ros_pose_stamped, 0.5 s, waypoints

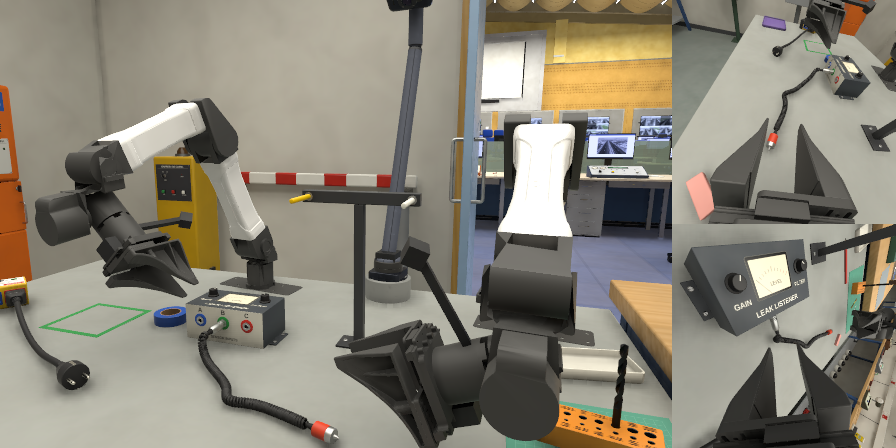R 386 -212 106, -4 70 -71, -7 71 70, 32. L 497 138 108, 5 -92 -39, -100 -4 -1, 38. Camera 931 333 336, -88 -44 -17, -44 90 0
right_pose: {position: {x: 0.3860, y: -0.2117, z: 0.1062}, orientation: {x: 0.041, y: -0.923, z: -0.381, w: 0.003}}
right_gripper: {position: 0.0315}
left_pose: {position: {x: 0.4973, y: 0.1380, z: 0.1081}, orientation: {x: 0.601, y: -0.579, z: 0.401, w: 0.377}}
left_gripper: {position: 0.0382}

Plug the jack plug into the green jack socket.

finished: true
